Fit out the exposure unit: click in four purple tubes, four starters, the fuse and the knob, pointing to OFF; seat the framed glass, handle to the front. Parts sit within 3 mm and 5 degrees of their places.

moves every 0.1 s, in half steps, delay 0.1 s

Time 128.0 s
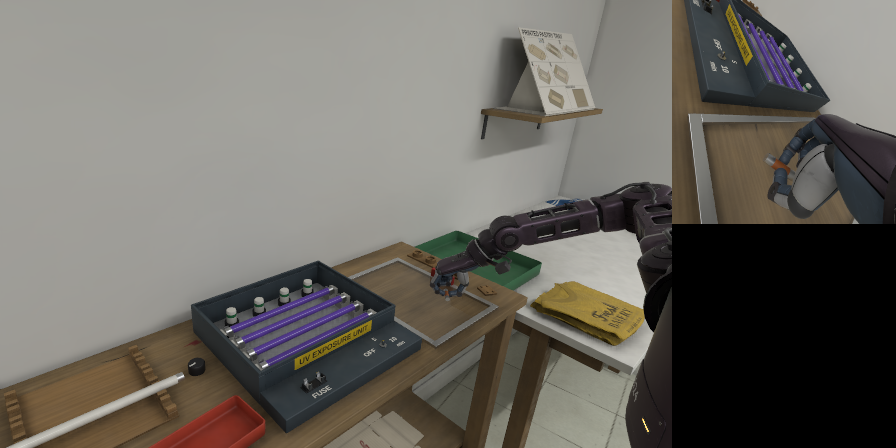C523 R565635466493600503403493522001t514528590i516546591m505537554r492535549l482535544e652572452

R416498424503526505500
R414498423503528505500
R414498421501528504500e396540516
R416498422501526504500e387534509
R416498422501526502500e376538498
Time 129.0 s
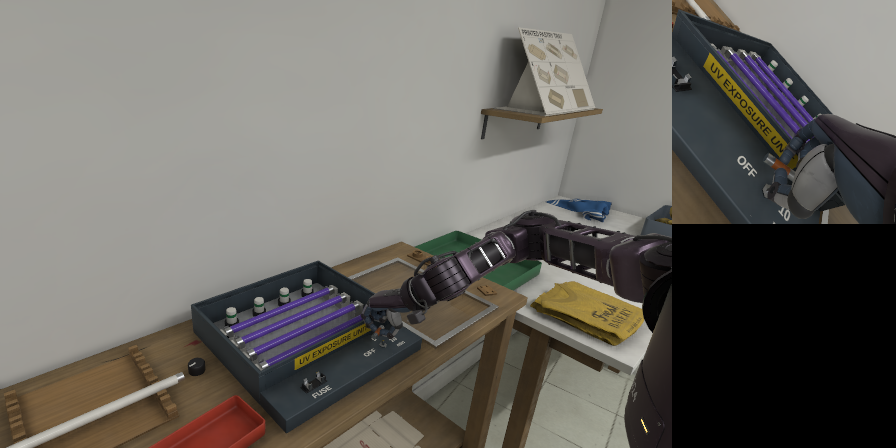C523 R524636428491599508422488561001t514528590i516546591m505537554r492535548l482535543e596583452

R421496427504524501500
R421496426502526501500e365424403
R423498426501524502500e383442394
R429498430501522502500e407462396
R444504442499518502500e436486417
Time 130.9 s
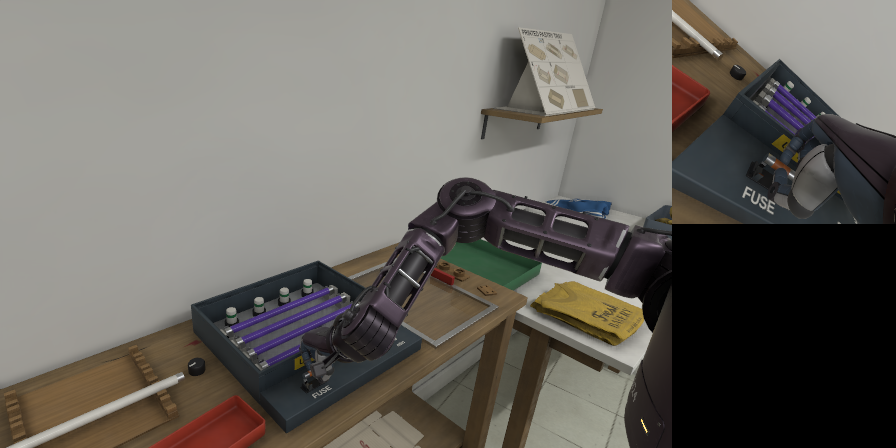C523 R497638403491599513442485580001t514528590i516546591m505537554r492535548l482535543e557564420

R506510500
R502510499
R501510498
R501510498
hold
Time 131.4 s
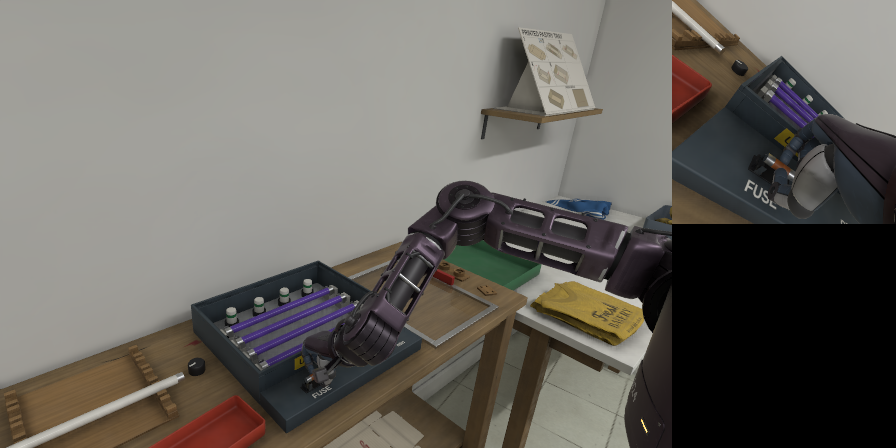C523 R498640404492599513442484580001t514528590i516546591m505537554r492535548l482535543e557566420

hold
hold
R504500495t501502499i500498499
R504498493t500499500i500499500
R504494495498500499500t500498500i500502500
R504488495496500499500t500495501i500504500
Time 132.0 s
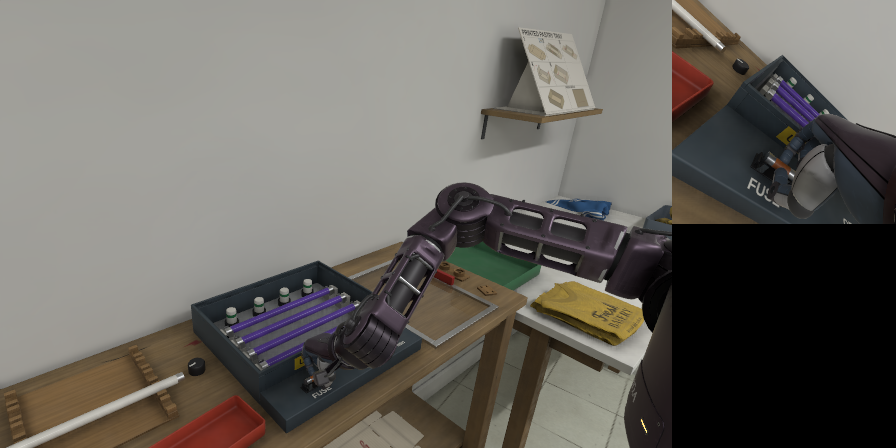C523 R498641403492599513442484580002t514528590i516547592m505537554r492535548l482535543e557566420

R501484496493500496500t500495500i500508499m500500502r500500502l500500501e505478504
R502484494491500493500t500498500i499507499m500500505r500498503l500498502e502474499
R506488487490500493500i499504500r500499505l501498503e502478499
R512494480490500493500m500500505l500499502e502482499
R513498483490500493500m500499504l500500502
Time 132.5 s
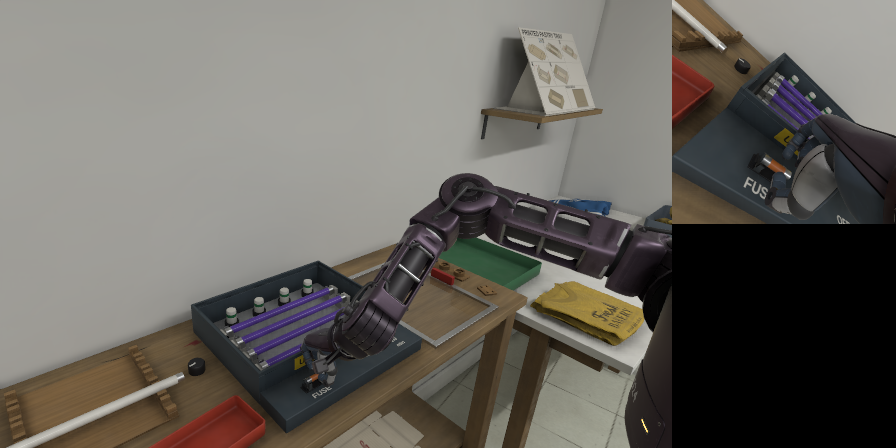C523 R499638402496600506441493581010t514524590i515555591m505537558r492533552l482533546e558561420

R508502486490500493500t500500501r500500502
R504508493l500500501
R503516497m500500501r500500502l500500501
R502518499l500500501
R503520497l500500501
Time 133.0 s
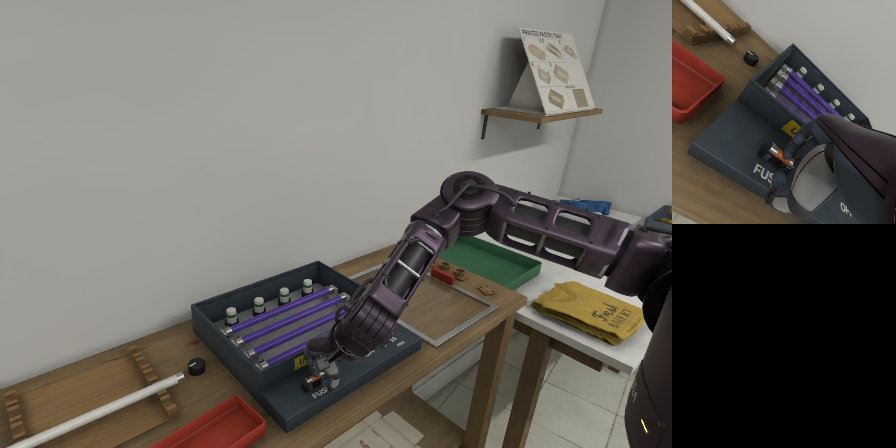C523 R501640400500600500441500581009t514524591i515554591m505536562r492534555l482533548e558562420

R503522497l501500502
R502522499i499501502
Ri499501503
Ri499502504
Ri499502505
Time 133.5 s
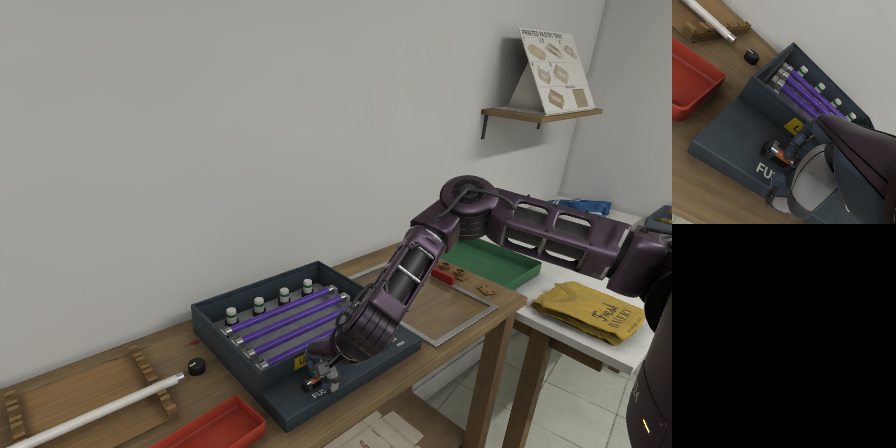C523 R500641400499600501441499581008t514524591i515553589m505536562r492534556l482533550e558563420

Ri499503505
R503514497t500498499i498506505
R503506497i498507505
R503496497t500498500
R502488499i498507505
R500480500
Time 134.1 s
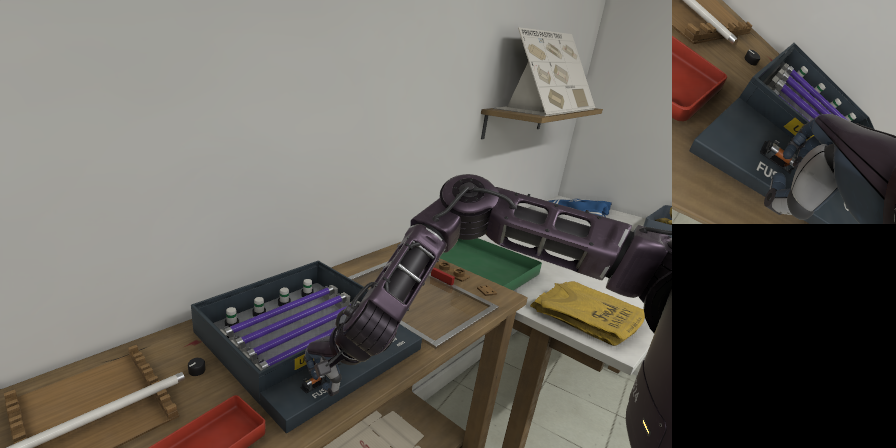C523 R501640399500600500441499581011t514523590i514556592m505536562r492534556l482533550e558563420

R500470500e504474499
R501460498i501498498e505458495
R501450496i501496497e507450491
R501450496i501496497e510454495
R501458496
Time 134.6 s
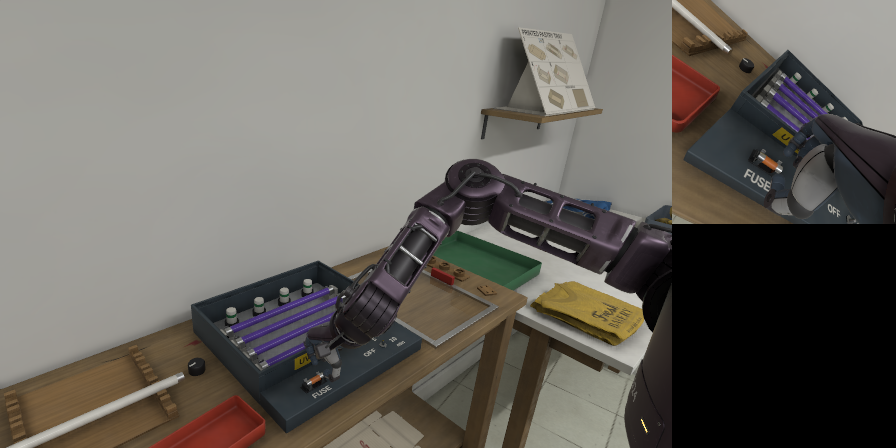C523 R501632399500600500441500581014t514522591i514559593m505536562r492534556l482533550e559555420

R501470498i500499499
R501482498
hold
hold
hold
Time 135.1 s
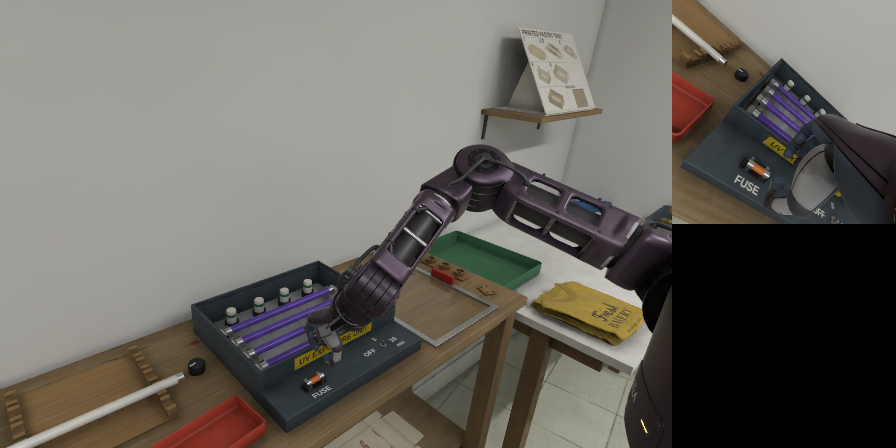C523 R501625399500600500441500581012t514522591i514557592m505536562r492534556l482533550e561550420

Rt500499501i500501502
Rt500494507i498507508
Rt500483513i498519513
Rt501473512i499526510
Rt499475506i500522504
Rt498483500i501513499
hold
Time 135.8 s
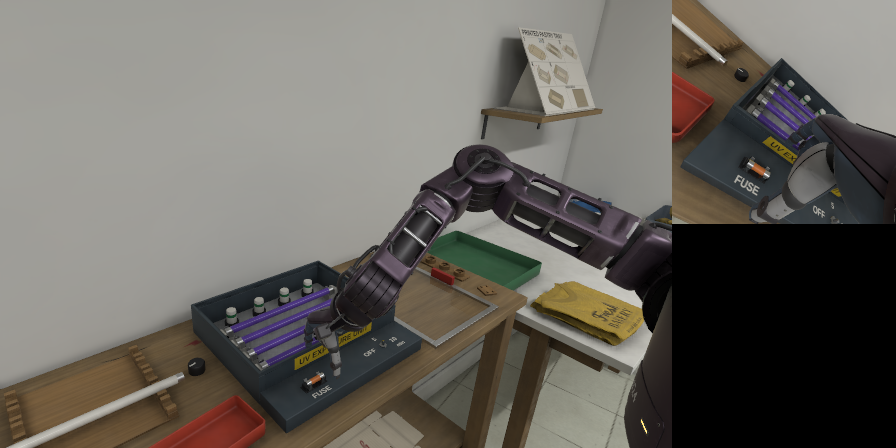C523 R501626399500600500441500581055t514494605i512586605m505536562r492534556l482533550e561550420

hold
hold
B503502499
B509510497
B519521493
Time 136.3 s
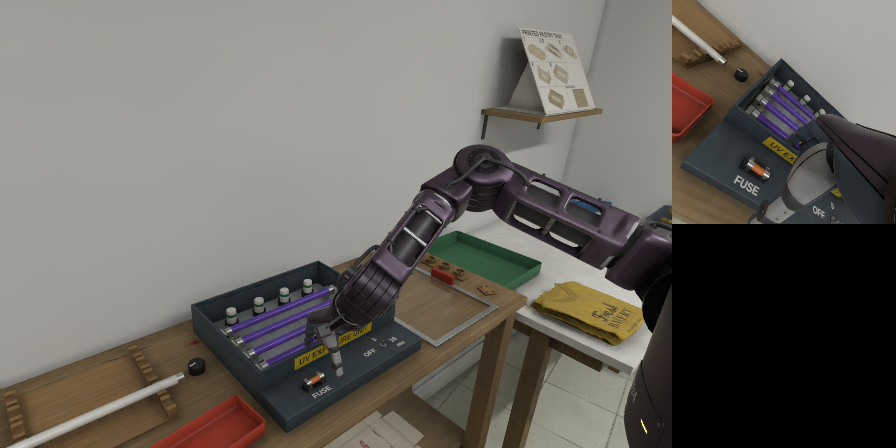C523 R500625399500600500441500581059t513490603i513585605m505536562r492534556l482533550e560550420

B528531490
B535538487
B539543486
B541545485
B539543486
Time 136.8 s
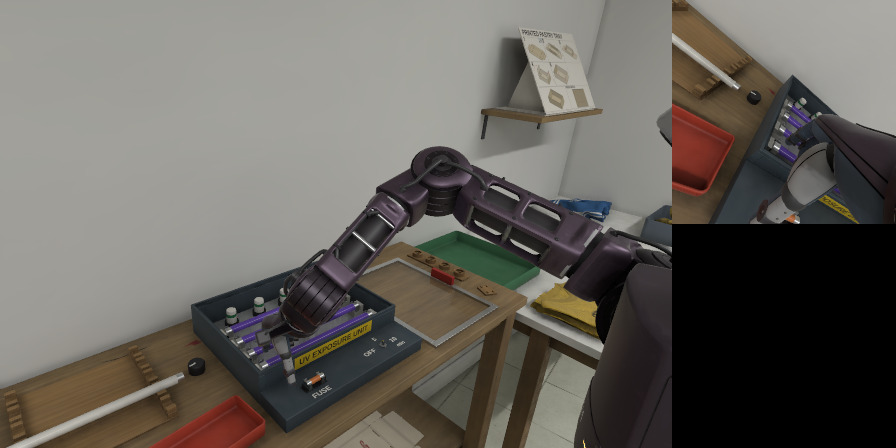C523 R479626394500600500445500583059t513490603i513585605m505536562r492534556l482533550e543550412

B536539487
B529531490
B520522493
B510511496
hold
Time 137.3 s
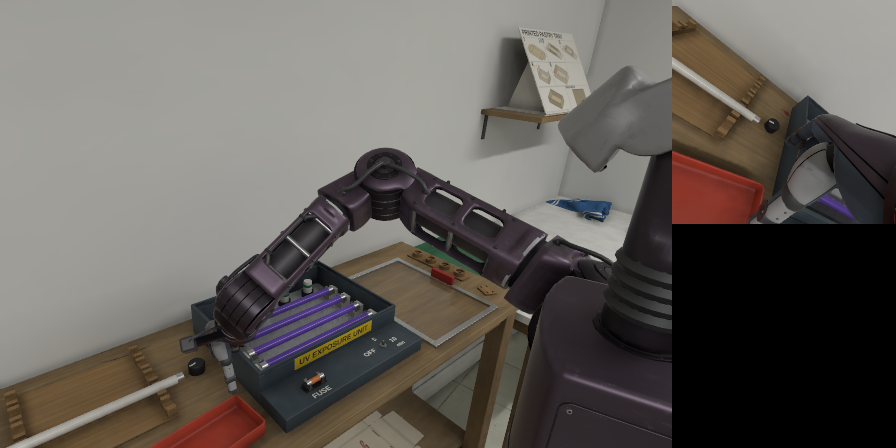C523 R460626390501600500448500585059t513490603i513585605m505536562r492534556l482533550e523550406

hold
hold
hold
R497502497
hold
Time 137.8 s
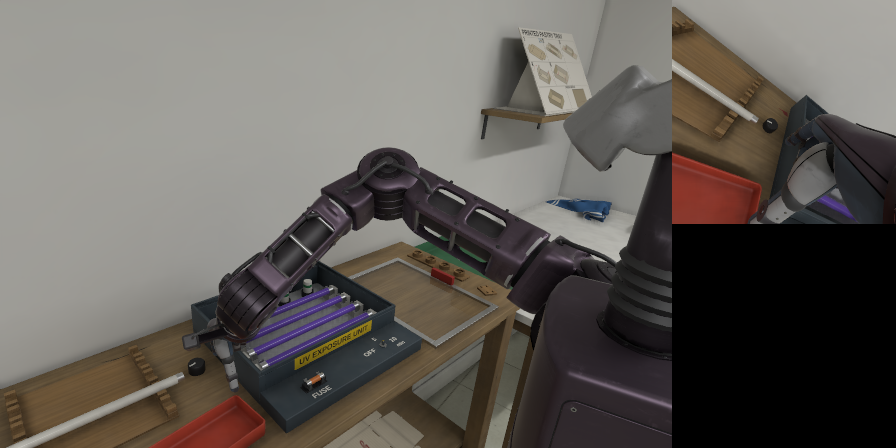C523 R461626391500600500448500586059t513490603i513585605m505536562r492534556l482533550e522550406

hold
R500500500500498500500t500501500i500501500
R490502512500484500500t500511501i500488500
R478508527500468500500t500515501
R465512544500452500500t500514501i500490500
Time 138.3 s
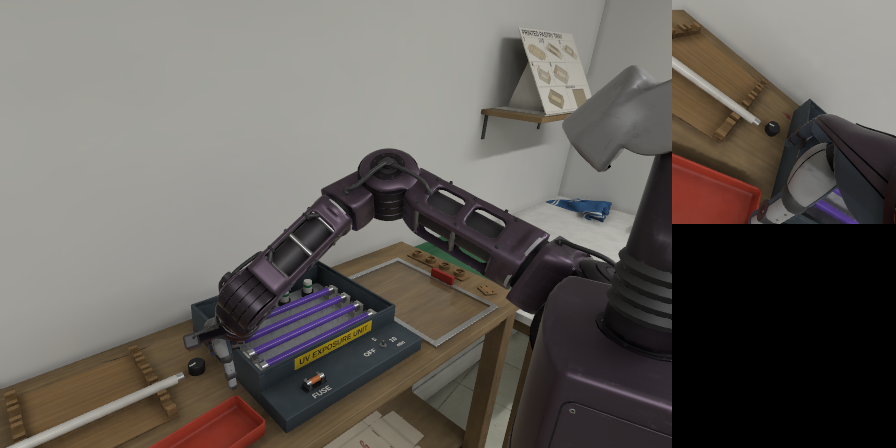C523 R459627393501600500439500579045t513499604i513575606m505536562r492534556l482533550e524552408

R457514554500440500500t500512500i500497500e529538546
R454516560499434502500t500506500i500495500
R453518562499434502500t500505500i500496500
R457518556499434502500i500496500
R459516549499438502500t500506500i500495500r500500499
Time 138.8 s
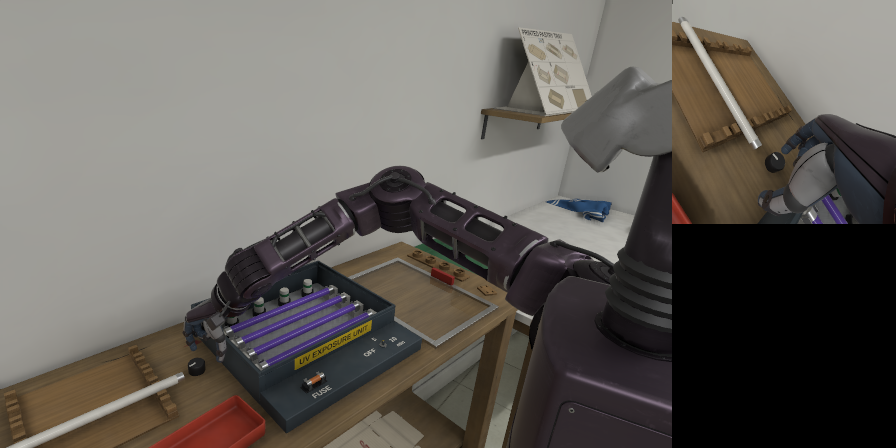C523 R448631407501600500408501539031t513510605i513569606m505536562r492534556l482533550e529559416

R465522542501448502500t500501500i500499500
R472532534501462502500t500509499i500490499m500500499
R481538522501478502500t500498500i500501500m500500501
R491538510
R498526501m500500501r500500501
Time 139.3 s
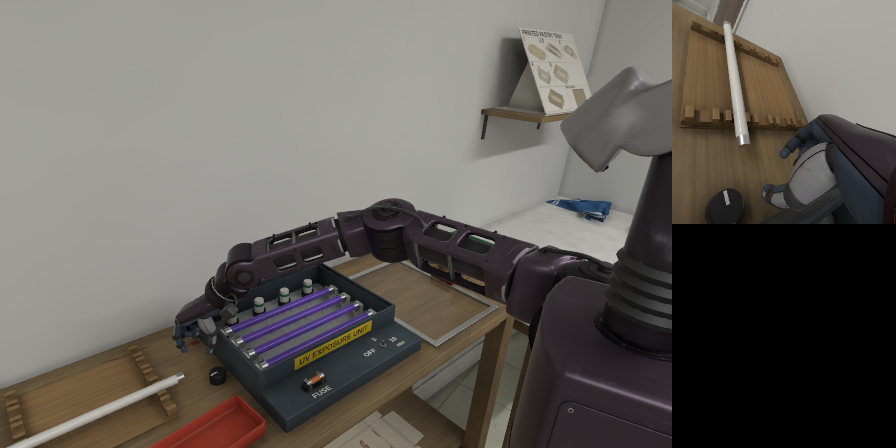C523 R441640417500600500400500505025t513513605i513565606m505536563r492534555l482533550e527575416

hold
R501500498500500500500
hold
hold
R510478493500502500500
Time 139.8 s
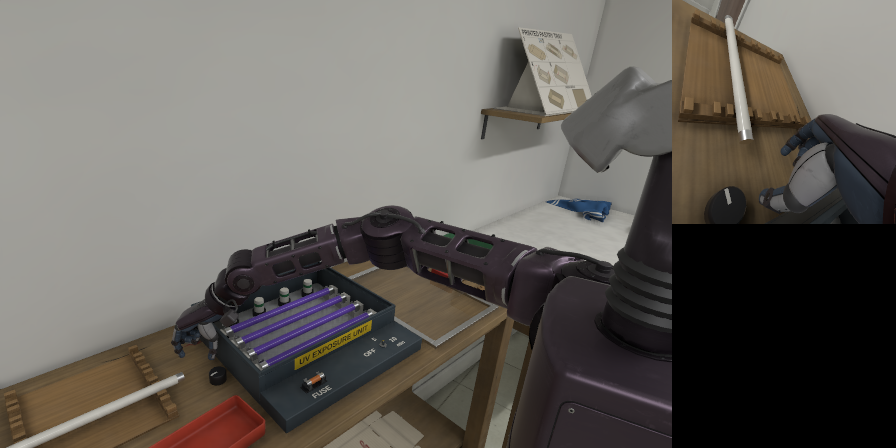C523 R440641417500600500400500505029t513511605i513567606m505536563r492534556l482533550e527576416

R520462489500506500500
R532466484500518500500e520440516
R540484478501530498500e518446511
R540500478501534498500e518470511
R535512481500530500500e515498513
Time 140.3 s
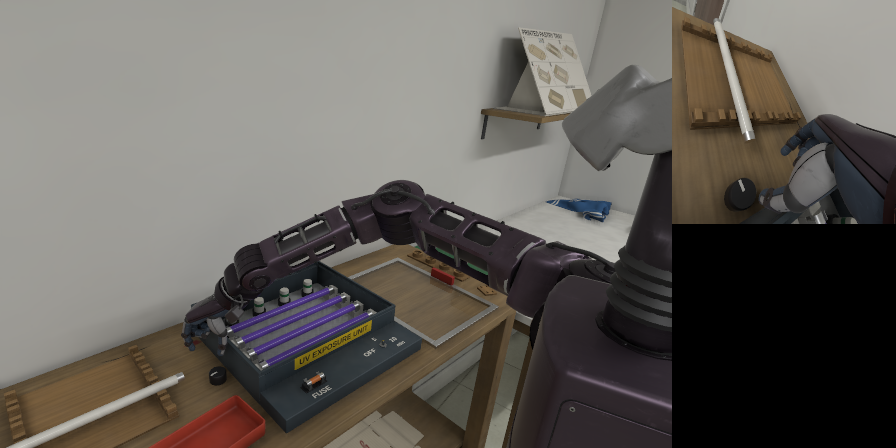C523 R447636414500600500402500520029t513511605i513567606m505536563r492534556l482533550e531566419

R525522486499518502500e508508509
R515532490
R506522493
hold
hold
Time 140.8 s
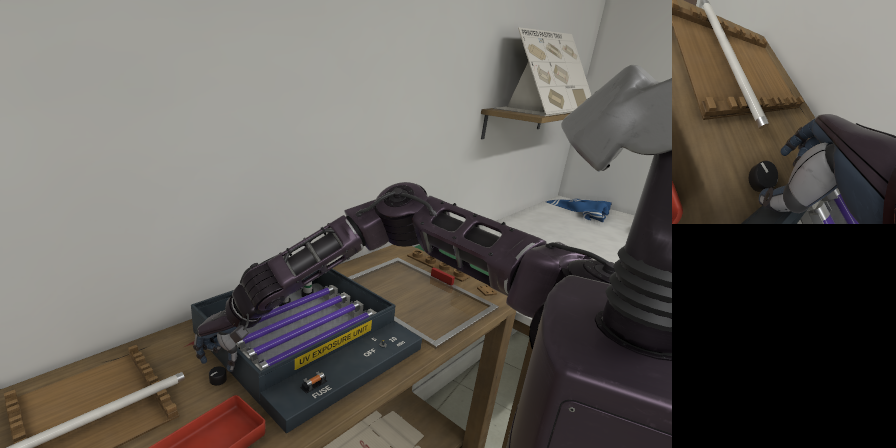C523 R452641412500600500405500531029t513511605i513567606m505536563r492534556l482533550e533568421

R501500496505500497500
R500500494511498497500
R498500491514496496500l500499500
R498500491514496496500
R500498494514498496500
R500498494513496498500
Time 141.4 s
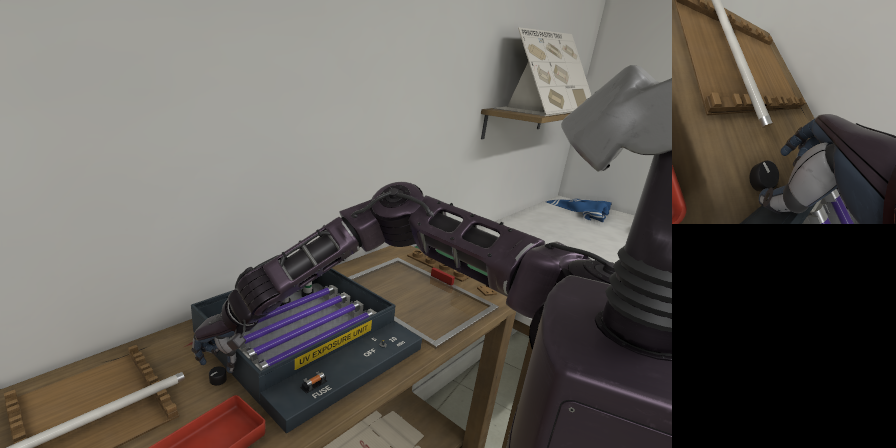C523 R452641411503600509404500529029t513511605i513567606m505536563r492534556l482532550e531567419

R500500494513496498500
R500500494514498496500
R500498494516498496500e488506490
R498498493514496496500
R500500494513496498500
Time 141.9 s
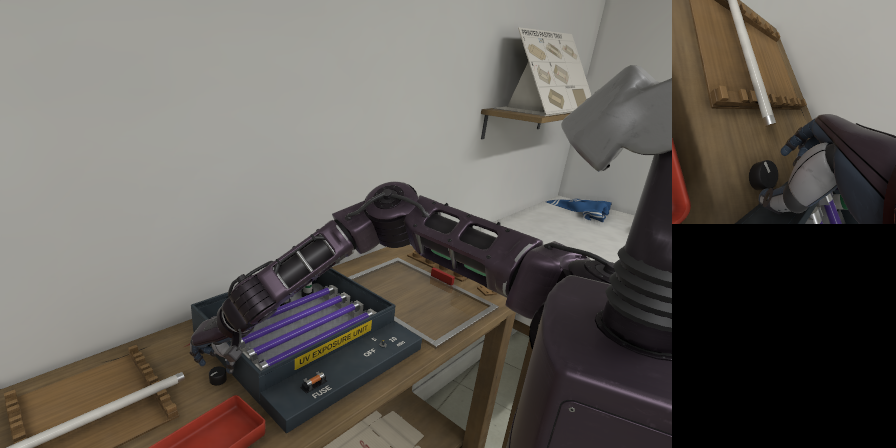C523 R451641410505598521404500526029t513511605i513567606m505536563r492534556l482532550e528567416

R502500494511498497500
R502500494
hold
hold
R502512501
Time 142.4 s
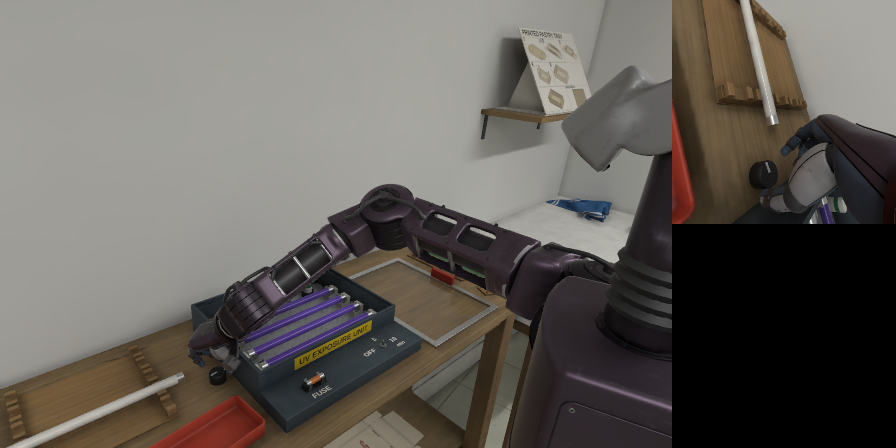C523 R451642410507596528403500525029t513511605i513567606m505536563r492534556l482532550e526567415

R501522504500498500500
R500524506
R501518504
R502510501
hold
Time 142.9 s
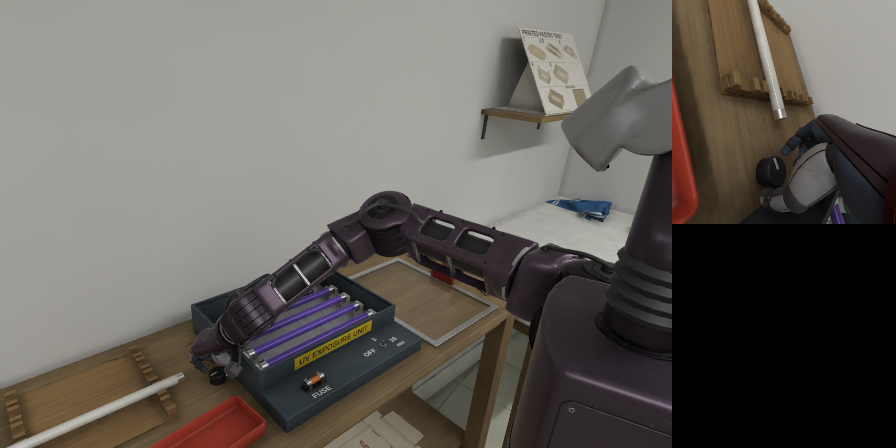C523 R451646411507596528403500524029t513511605i513567606m505536563r492534556l482532550e526570415

hold
Rt500506500i500494500
Rt500502500i500497500l500501500
Rt500509499i500491499m500500498r500500498l500501499
R501500496t500505500i500494500m500500499r500500499l500501500
hold
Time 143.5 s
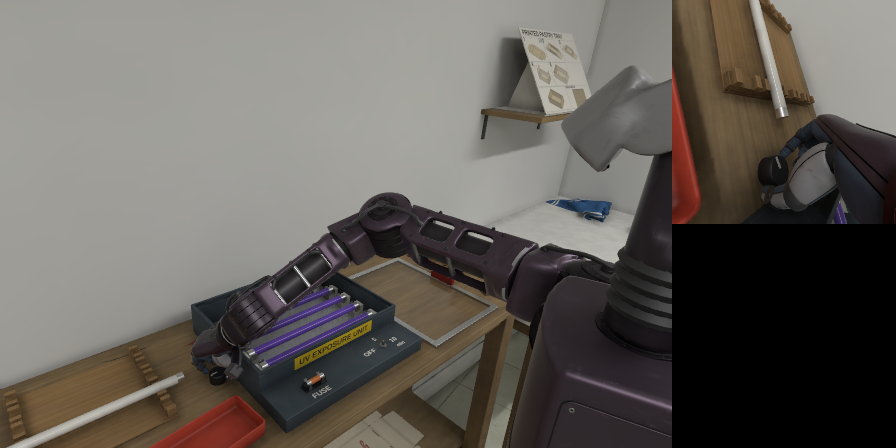C523 R451647411507596528403500524023t513514605i513563605m505536562r492534556l482533550e526570415

Rt500499500i500499500m500500501r500500501
Rt501508499i501492498m500500499r500500499l500500499
Rt501516496i502484495m500500497r500500498l500500498
R501496498t502521494i503481494
R501478498i502482494m500500497r500500498l501500498
